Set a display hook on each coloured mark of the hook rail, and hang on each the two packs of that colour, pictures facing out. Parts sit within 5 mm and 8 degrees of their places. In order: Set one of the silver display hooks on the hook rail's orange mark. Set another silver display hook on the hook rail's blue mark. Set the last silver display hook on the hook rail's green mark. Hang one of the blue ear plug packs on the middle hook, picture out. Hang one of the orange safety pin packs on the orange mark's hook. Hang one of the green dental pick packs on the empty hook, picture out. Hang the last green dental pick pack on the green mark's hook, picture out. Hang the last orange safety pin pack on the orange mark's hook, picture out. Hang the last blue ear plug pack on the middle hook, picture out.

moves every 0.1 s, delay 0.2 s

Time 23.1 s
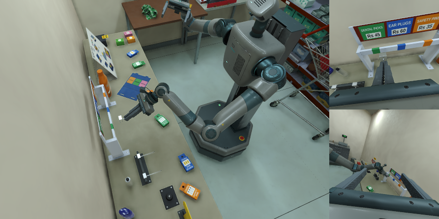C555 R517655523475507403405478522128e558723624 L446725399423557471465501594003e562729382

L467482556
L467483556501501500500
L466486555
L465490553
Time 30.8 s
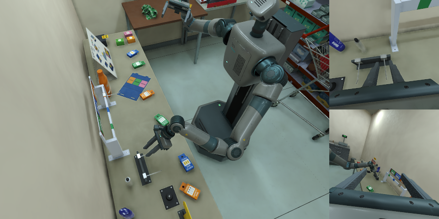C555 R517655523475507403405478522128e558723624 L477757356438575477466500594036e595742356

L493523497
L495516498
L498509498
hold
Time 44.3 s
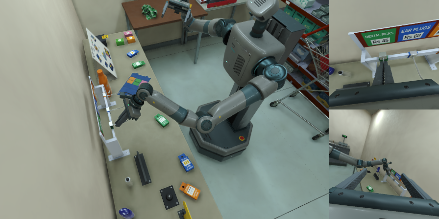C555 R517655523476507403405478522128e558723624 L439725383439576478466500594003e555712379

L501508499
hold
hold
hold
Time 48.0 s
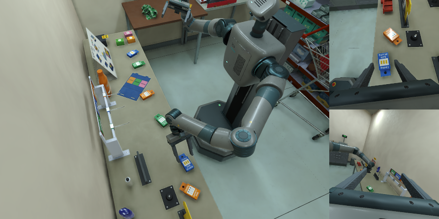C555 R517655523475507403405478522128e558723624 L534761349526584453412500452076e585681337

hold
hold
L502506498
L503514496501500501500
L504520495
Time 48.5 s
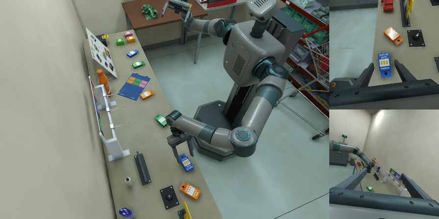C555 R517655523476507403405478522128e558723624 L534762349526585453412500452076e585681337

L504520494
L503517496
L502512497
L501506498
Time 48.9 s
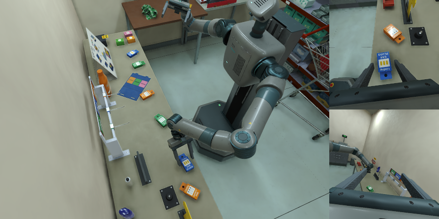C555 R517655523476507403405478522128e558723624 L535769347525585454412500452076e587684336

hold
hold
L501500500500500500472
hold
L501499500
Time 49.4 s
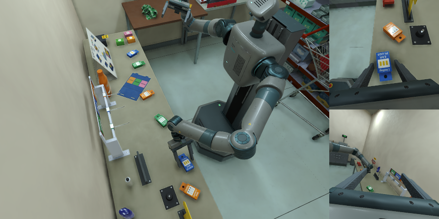C555 R517655523476507403405478522128e558723624 L535771347525585454412500452076e587685336

hold
hold
hold
hold
L501500500500500500497
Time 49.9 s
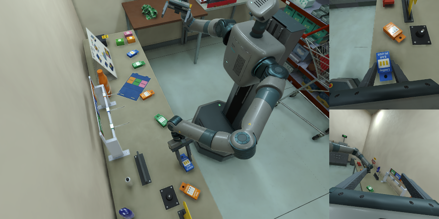C555 R517655523476507403405478522128e558723624 L535771347525585454412500452050e587685336

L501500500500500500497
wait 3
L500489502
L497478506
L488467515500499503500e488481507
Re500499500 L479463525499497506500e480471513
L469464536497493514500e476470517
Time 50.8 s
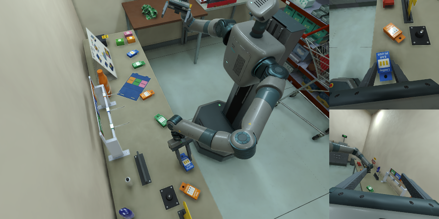C555 R517655523476507403405478522128e558723624 L534767348525585454412500452049e586682337

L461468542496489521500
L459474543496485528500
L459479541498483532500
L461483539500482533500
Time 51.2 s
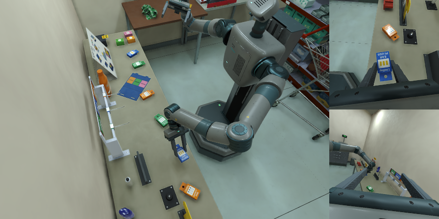C555 R517655523475507403405478522128e558723624 L523756360514587453418483445049e578674342

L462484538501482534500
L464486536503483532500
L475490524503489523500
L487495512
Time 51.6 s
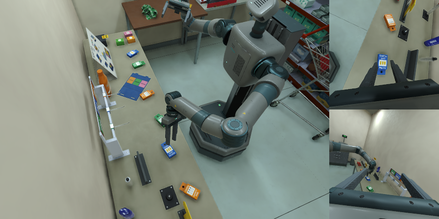C555 R517655523476507403405478522128e558723624 L509750373490587452444456430047e574675346

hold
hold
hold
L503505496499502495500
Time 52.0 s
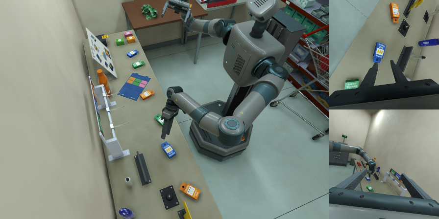C555 R517655523476507403405478522128e558723625 L504748378480586453456450426047e573676346

L504510492499505489529
L505515488499508480500
L506516487499511473500
L507516487500513468500
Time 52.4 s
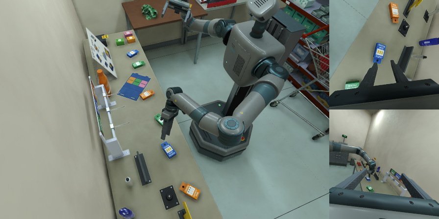C555 R517655523475507403405478522128e558723624 L505750377485587453450453428075e572676347

L507516488502514467500
L507516488504513468500
L507515489504512471500
L506515491504510478500
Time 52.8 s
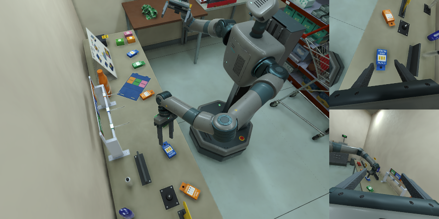C555 R517655523475507403405478522128e558723625 L507756372511588454426476437076e565678354

L505514493503507486500
L504510495
hold
hold
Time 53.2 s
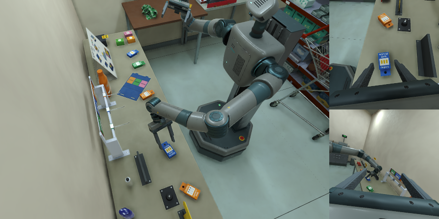C555 R517655523475507403405478522128e558723625 L508761369528585456417499445076e561682359

L501500500500500500500
hold
hold
L501499499
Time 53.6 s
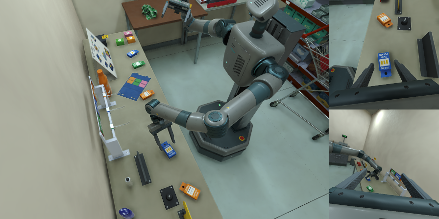C555 R517655523475507403405478522128e558723624 L508762369529585456416500445076e561682359

L501503498
L502509496
L503516495e500506501
L504520494
L504518494
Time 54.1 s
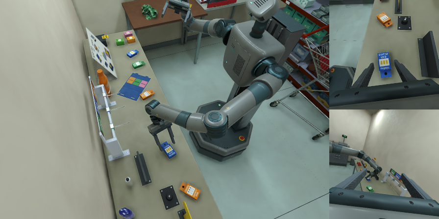C555 R517655523475507403405478522128e558723624 L509765368529585456416500445076e561684359

L504515496
L503509497
hold
hold
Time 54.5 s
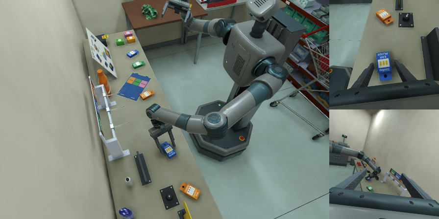C555 R517655523475507403405478522128e558723624 L510770367529585456417500445076e562686359

hold
L501499500500500500471
hold
hold
hold
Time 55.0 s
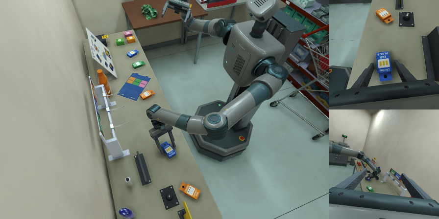C555 R517655523476507403405478522128e558723624 L510771367529585456417500445050e562686359

hold
L501499499500500500496
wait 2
L500488503
L497477506500500501500
L490465515499498505500
L483461522498495509500
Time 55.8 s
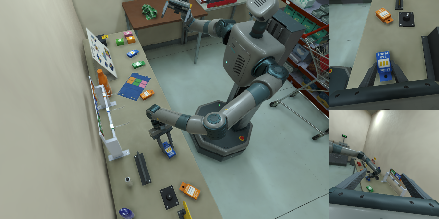C555 R517655523476507403405478522128e558723624 L509769367529585456416500445049e562685359

L476463529496491518500
L472469533495487526500
L472475532496484532500e498486502
L473479531498483534500e500489500
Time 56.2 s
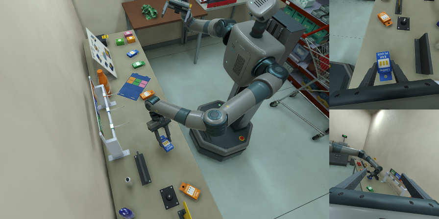C555 R517655523475507403405478522128e558723624 L503757375520587455421487440049e560679361

L473481529500483535500e501491499
L473484529502483535500
L472485529504483535500
L472485529506483535500
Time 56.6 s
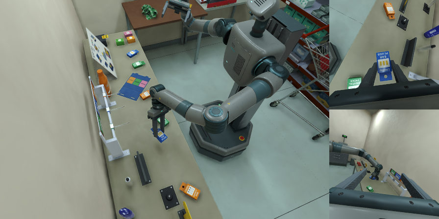C555 R517655523476507403405478522128e558723624 L493750385494588454446458427049e560675361

L472485529508484535500
L471486529510485535500
L471487528512485535500
L470487528514486534500
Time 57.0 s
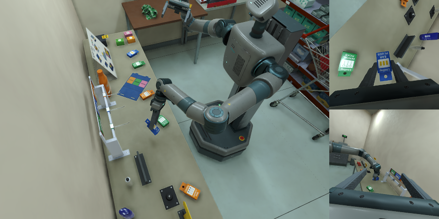C555 R517655523476507403405478522128e558723625 L484746395468584456481448417049e560678361

L470487528516487534500
L468487527518488533500e498524505
L467487527519489533500
L464487527520491531500
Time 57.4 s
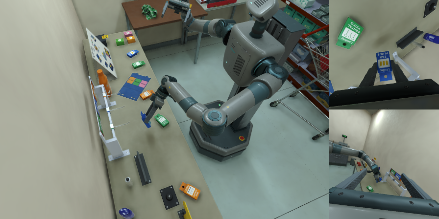C555 R517655523476507403405478522128e558723625 L473742405443573461514462409049e559685362

L460488527518493527500
L456488524515495521500
L460491516510497513500e489511519
L467493507505499507500
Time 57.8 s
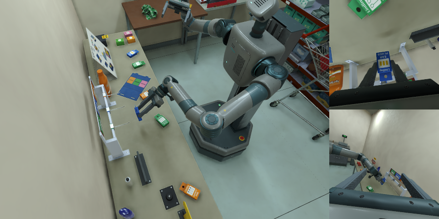C555 R517655523475507403405478522128e558723624 L460738414425558468533491406049e558695366

L480496501
hold
hold
hold
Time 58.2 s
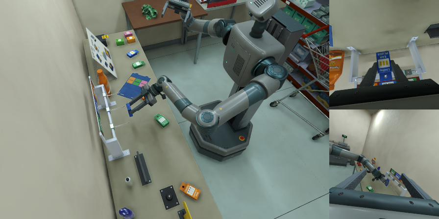C555 R517655523475507403405478522128e558723625 L449736417421553471535500406049e555695370

hold
L498499498
L495500496
L491501495
L489502494
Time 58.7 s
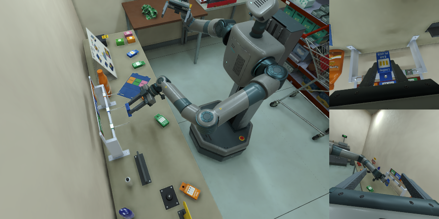C555 R517655523476507403405478522128e558723625 L448736417420553471534500406049e555695370

L488504495500500501500
L486505494
L484504493
L481501492
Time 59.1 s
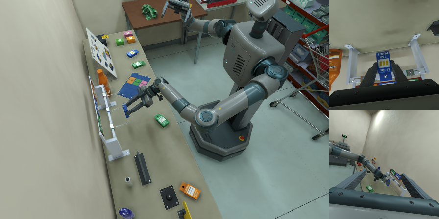C555 R517655523475507403405478522128e558723625 L444737415420553471534500406049e554696372

L480499491e494496509
L479498491
L481498492
L484498493
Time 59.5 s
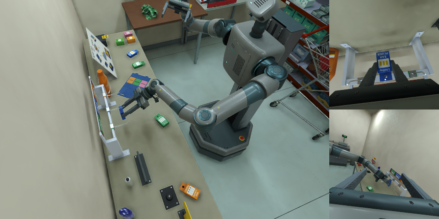C555 R517655523475507403405478522128e558723625 L437738413420553471534500406049e553696374

L490499495
L494500497
L498501498
hold
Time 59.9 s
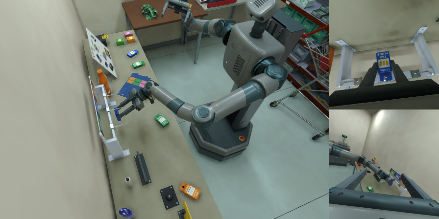C555 R517655523475507403405478522128e558723625 L432738411420553471534500406049e551696377

hold
hold
L501499500500500500523
hold
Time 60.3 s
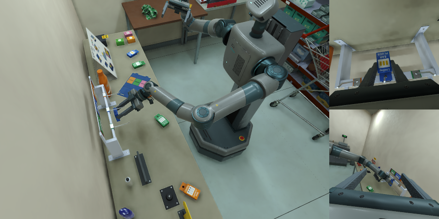C555 R517655523475507403405478522128e558723625 L431739411420553471534500406049e551696377

hold
hold
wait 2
L512499503
L524499505
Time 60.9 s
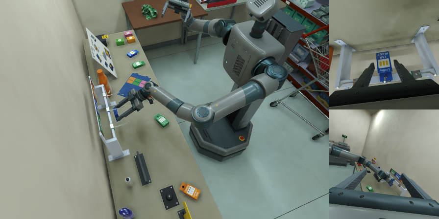C555 R517655523476507403405478522128e558723625 L431739411420553471534500406072e551696377

L539500501499500499500e512500479
L548500491499500497500
L555502475497501492500
L558504461495501487504e528487457
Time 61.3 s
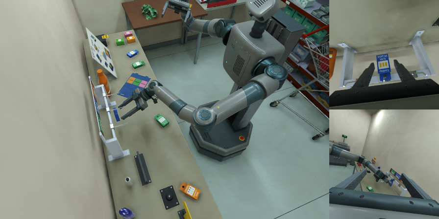C555 R517655523476507403405478522128e558723625 L442739411421553470534499406072e555696371

L559506450492502479500e528476458
L560507445490504473500e526470463
L559507442490505468500e524466468
L559507440490507465500
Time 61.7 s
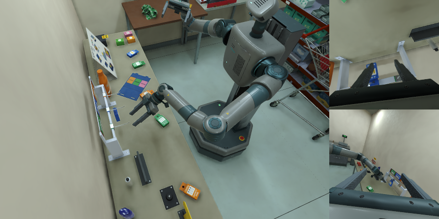C555 R517655523476507403405478522128e558723624 L461741397432565468530485406076e564690356

L558507439492508463500
L557508439493509462500
L557508438495509462500
Re500499500 L556508438497510462500e516483486
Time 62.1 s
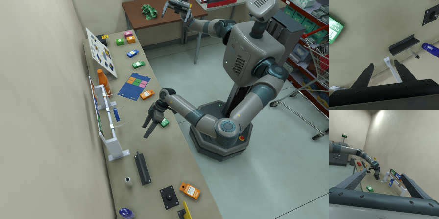C555 R517655523476507403405478522128e558723625 L480744377459584464511466407076e573680347

L556508438499511463500e513487489
Re501500500 L555509438501511464500e511491491
L554510439503512464500e508496494
L553510439505512464500
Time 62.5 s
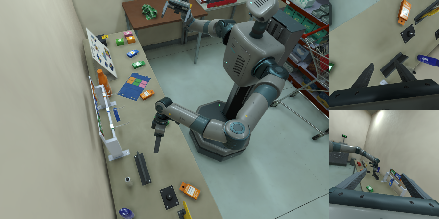C555 R517655523475507403405478522128e558723624 L498747356493593465484464408076e579675342

L552510440507511466500
L552511440508510468500
L551513441508509472500
L550516442507508477500
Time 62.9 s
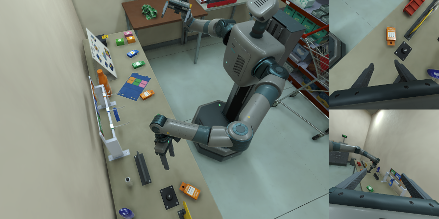C555 R517655523475507403405478522128e558723625 L515751335527592470460482410076e580676340

L546518446505505484500e510510493
L542520451503503490500
L532520463
L523519475500501498500
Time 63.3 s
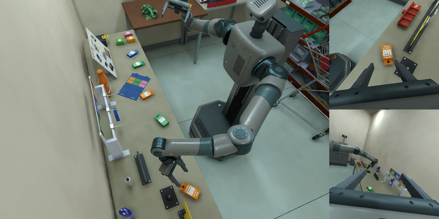C555 R517655523475507403405478522128e558723625 L531757316545586474452499412076e584680338

L512512488
L506506495
hold
hold
